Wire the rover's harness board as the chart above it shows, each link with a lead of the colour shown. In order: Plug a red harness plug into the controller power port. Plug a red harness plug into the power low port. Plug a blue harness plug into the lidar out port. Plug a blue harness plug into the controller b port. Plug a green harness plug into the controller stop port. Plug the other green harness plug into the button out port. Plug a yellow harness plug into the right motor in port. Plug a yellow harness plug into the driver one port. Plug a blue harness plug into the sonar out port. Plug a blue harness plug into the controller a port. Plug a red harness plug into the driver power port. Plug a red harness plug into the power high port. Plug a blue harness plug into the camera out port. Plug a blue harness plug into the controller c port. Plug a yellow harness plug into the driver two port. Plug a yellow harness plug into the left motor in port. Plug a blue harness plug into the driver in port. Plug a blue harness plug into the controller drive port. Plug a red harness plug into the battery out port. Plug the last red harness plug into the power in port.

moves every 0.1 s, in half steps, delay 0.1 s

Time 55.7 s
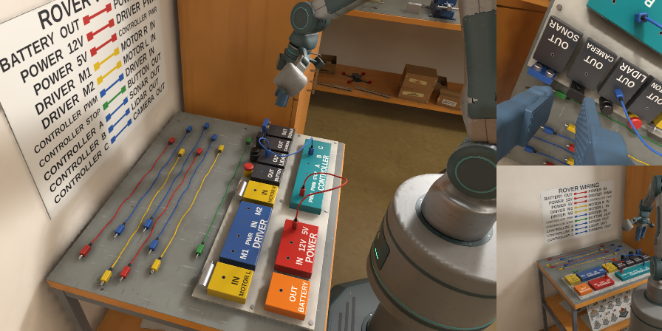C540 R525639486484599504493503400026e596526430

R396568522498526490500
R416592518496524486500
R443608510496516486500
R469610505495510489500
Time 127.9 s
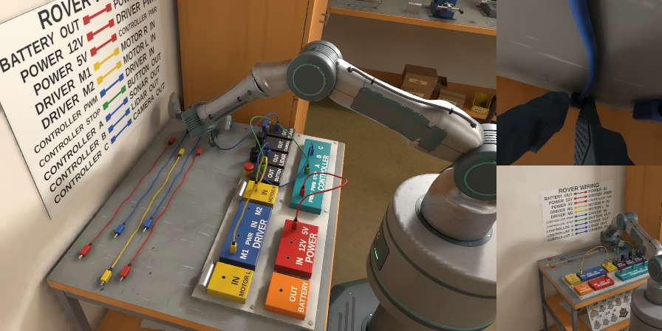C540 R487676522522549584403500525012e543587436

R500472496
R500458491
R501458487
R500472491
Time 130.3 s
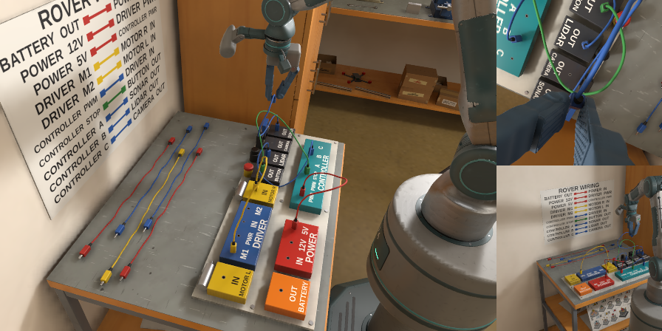C540 R529630474497600503400497508011e601522422

R596548440456510513500
R584570447457514511500
R570586456458518510500
R549596467463518506500
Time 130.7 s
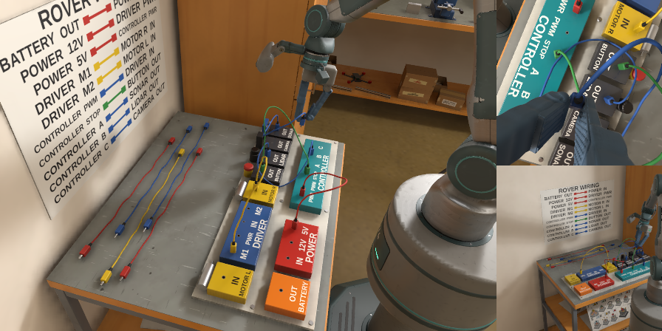C540 R546640463487596476402491516011e606521424

R531594477469514503500
R518576486478508499500
R509552491487504495500
R504526494
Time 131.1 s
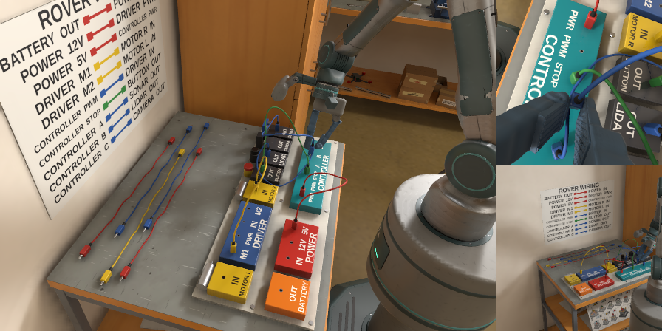C540 R553660458481588456404493528011e601529440

hold
hold
hold
hold
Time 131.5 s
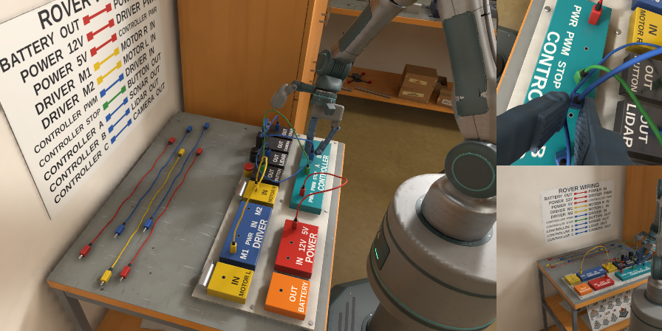C540 R554664457483587454404496528011e599531442

hold
hold
R502498499
R502502504498500501500
R501504506
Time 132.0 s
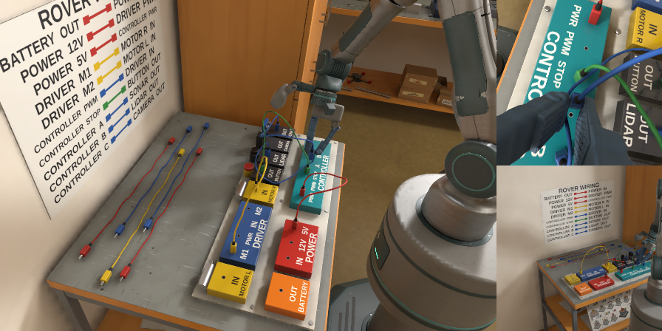C540 R554664458483587454404496528011e598531443

R501504508
R501504506
R501506506
R501506506
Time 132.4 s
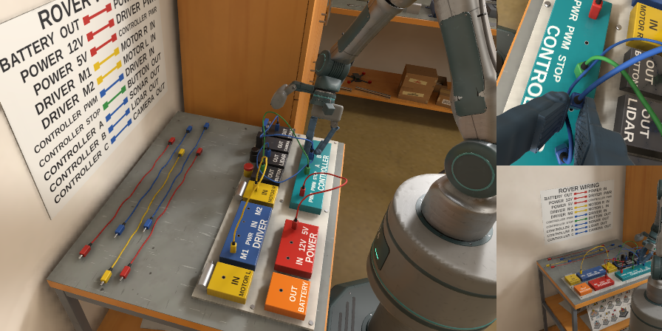C540 R554665460482587453404496528011e598533445

R502506504
R501506502500500500500
R502508499
R501508497
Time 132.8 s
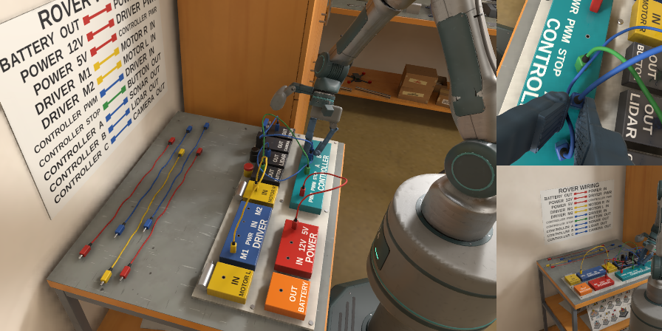C540 R554667461482586453404496528011e597534447

R501508497
R501510497
R500508500510500498500
R501506502520500496500
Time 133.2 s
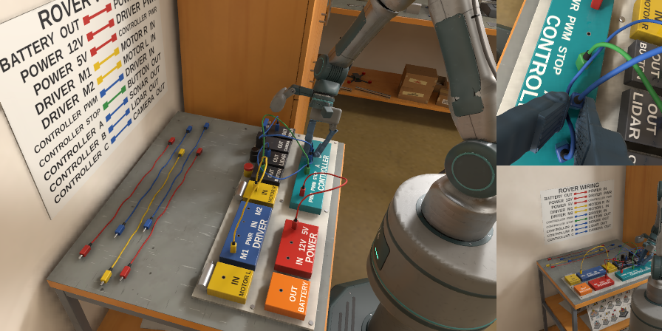C540 R554669461482586453404496528011e596535448

R503504501525500493500
R503504501525500493500
R503504503527500492500
R504506505527502492500
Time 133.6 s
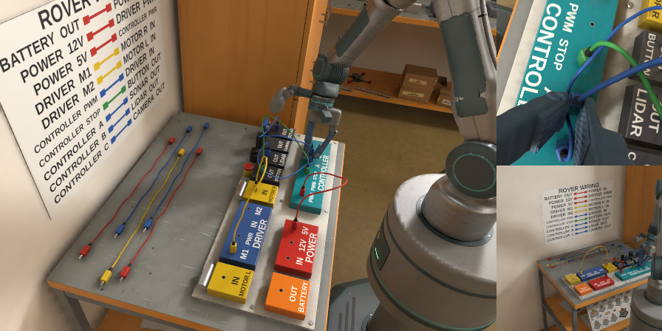C540 R554669461486593466404496528011e596531442

R503506503529502491500
R505506502527500492500
R504510500520500496500
R504514498
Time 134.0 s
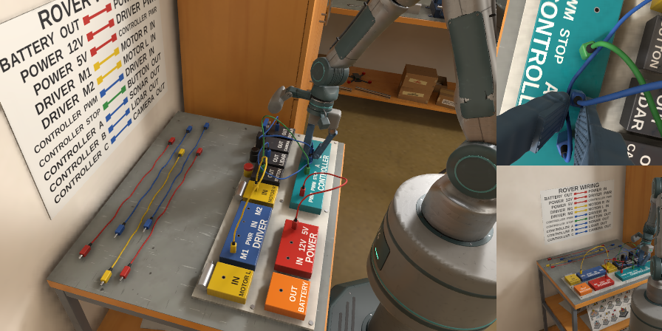C540 R554669462491599485404496528011e597527433

R502514499
R502514499
hold
hold
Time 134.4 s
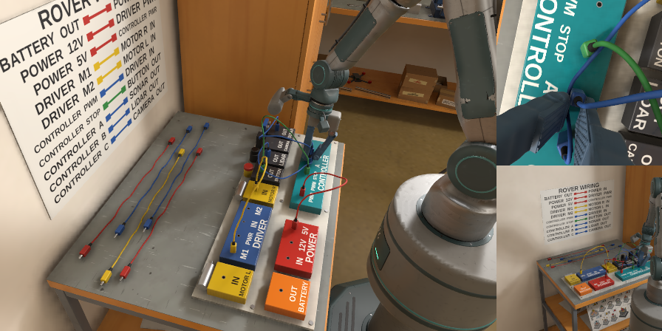C540 R554670462492599487404496528011e596528434

R504506498
R504500498502500499510
R504498498502500499509
hold
R503496497
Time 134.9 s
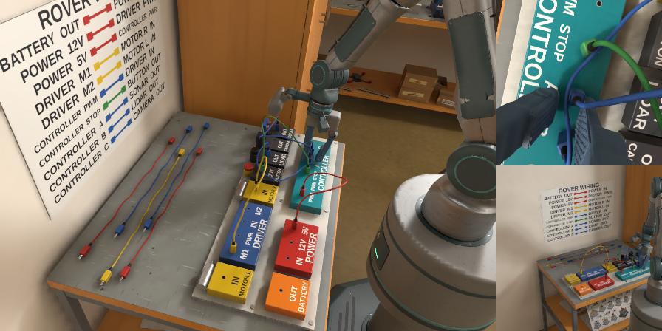C540 R554670462492599487404496529021e596527433

R502496499
R502488505
R502478514501500502506
R501458522504502505500
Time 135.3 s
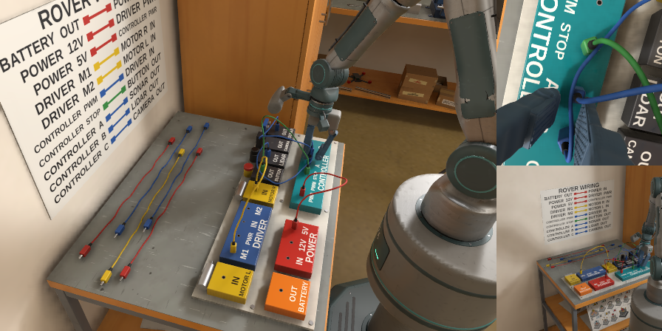C540 R554668464492599488404496528021e598527433

R503440527509506509500
R508414538511516515500
R510394546512524521500
R505380550511526524500
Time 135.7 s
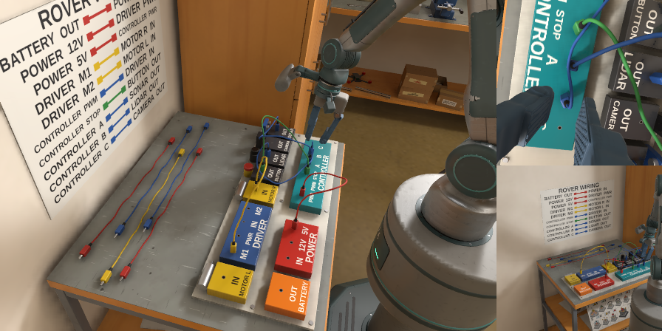C540 R555651472480598496409483538027e610520424

R499376547511524524500
R474378529509516525500
R445390500504506524500
R418430462494496520500
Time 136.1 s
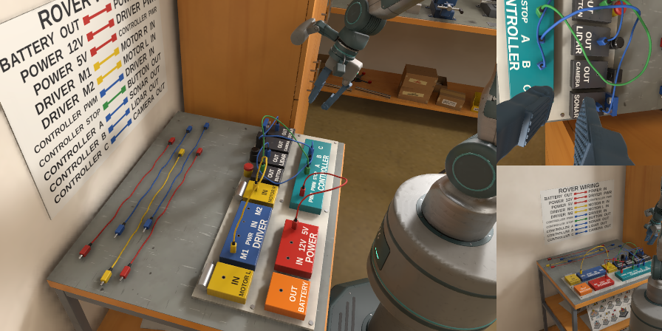C540 R550626478463593505419465547027e622515411

R398470429484488514500
R391502413477484508500
R393514407472484506500
R397520406469486505500
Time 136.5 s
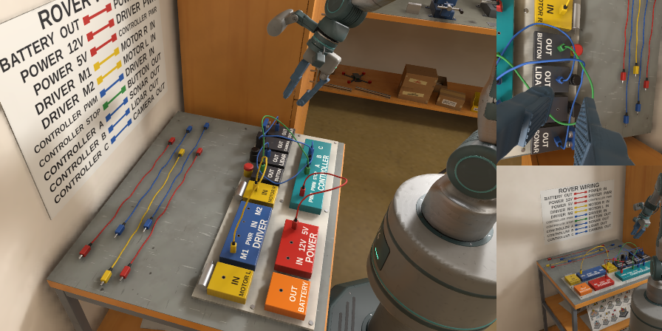C540 R528624462458590488417467544027e614517414

R399522405469486505500
R400524402469488505500
R400524402469488505500
R401528402469488503500
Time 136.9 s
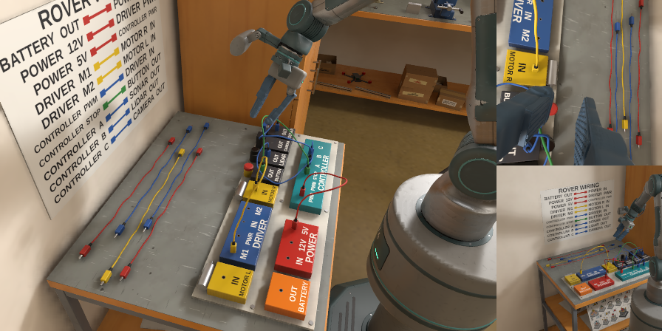C540 R506629443458584466414474543027e599522420

R406532402469490503500
R410536400468490501500
R413538399470490500500
R415544398470490500500
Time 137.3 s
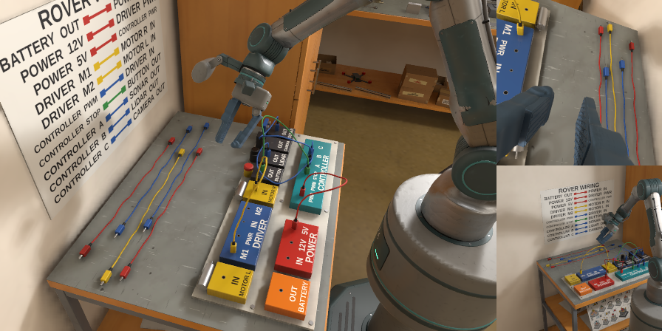C540 R489635426461576447411483542027e585529423

R420546398470492500500
R423550396472492501500
R426552397474490501500
R428554396477490502500
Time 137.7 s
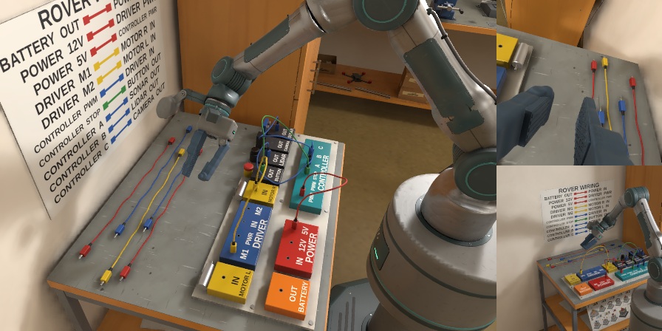C540 R471645405466564431408491538027e566543423

R428556396477492503500
R428556396478492505500
R429556400481490506500
R433558407484490507500
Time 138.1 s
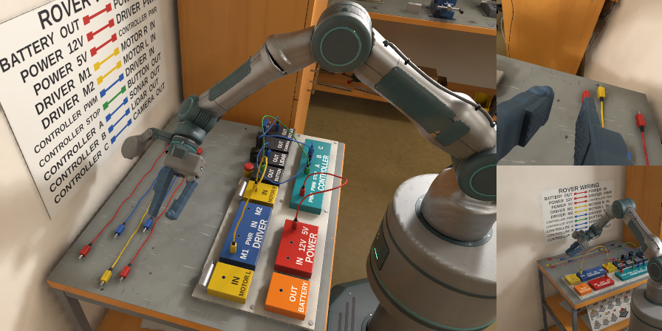C540 R455656384470552420405495532027e549562419

R440558415486492508500
R455552434491494509500
R472542458497496508500
R490524478
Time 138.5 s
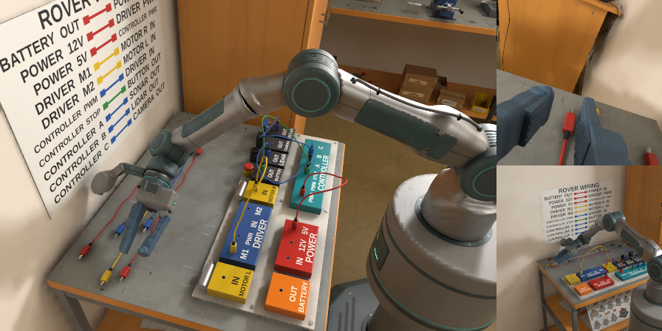C540 R442668368474544414404492525027e536585412

hold
hold
hold
hold
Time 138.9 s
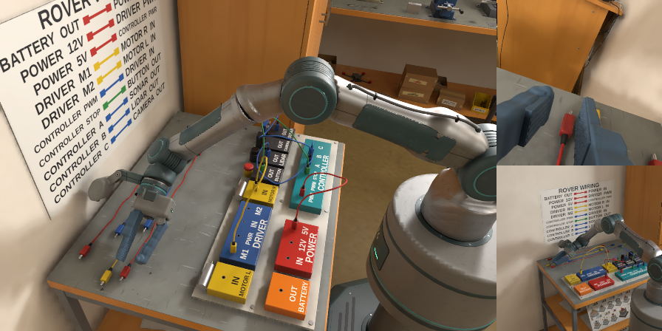C540 R442669367473543414404491526027e536586411

hold
R501500502
hold
R503498501
hold
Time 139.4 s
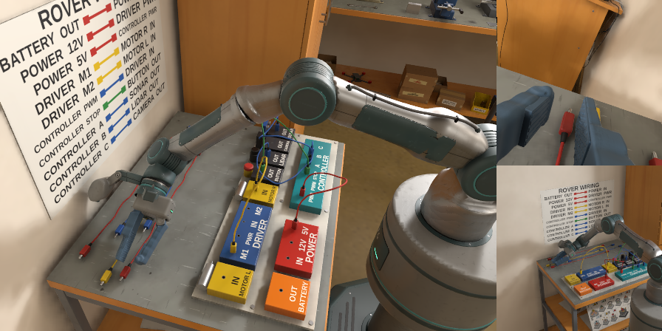C540 R442670367473543414404491526027e536587411

hold
hold
R498504496500500500494
R496512491
R495516489
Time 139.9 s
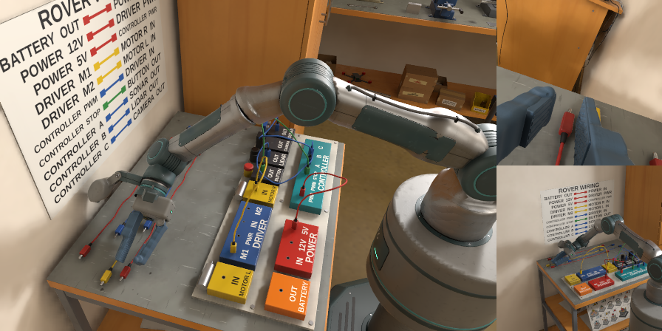C540 R441671366473544414404491526020e536587411

R496514491
R498514495
R501512497
R504510500
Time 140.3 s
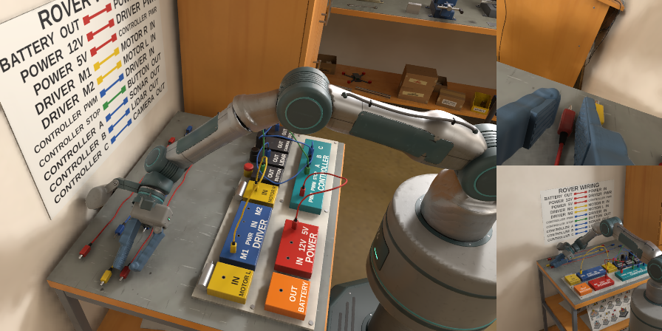C540 R440675365473544414404491526021e534592410

R504506500
R504502500
hold
hold
